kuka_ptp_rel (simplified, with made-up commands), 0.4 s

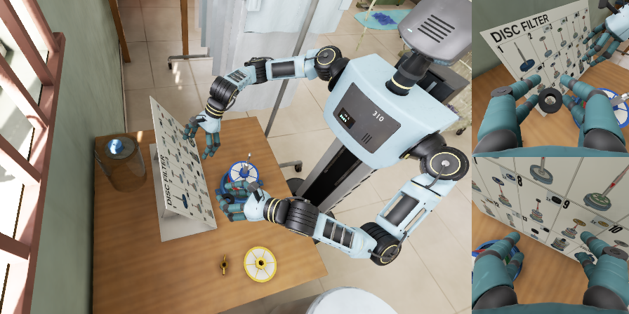R joints 47 46 -38 102 -126 87 -69, 572 -239 151, 42 12 -90, 26 -97 0, 89, tips 19 -53 131, 19 52 131, -19 53 131, -19 -52 131. L joints 42 19 -29 95 -117 66 -114, 596 8 221, 44 -75 -50, -86 -50 0, 27, tips 19 22 131, 19 -22 131, -19 -26 132, -19 26 133. Torso joints 684. Base. Camera 795 243 848, -37 -45 -81, -87 48 13

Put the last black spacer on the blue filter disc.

R: PTP_REL {A1 0.06, A2 -0.01, A3 0.01, A4 0.01, A5 0.02, A6 0.06, A7 0.01}
R: GRIP(89.6)
L: PTP_REL {A1 2.77, A2 -3.04, A3 -2.30, A4 8.24, A5 1.99, A6 6.63, A7 5.27}
L: GRIP(27.5)
L: SET_middle({middle_x 0.0, middle_y 2.2, middle_z -0.8})
L: SET_ring({ring_x 0.0, ring_y -2.2, ring_z -1.7})
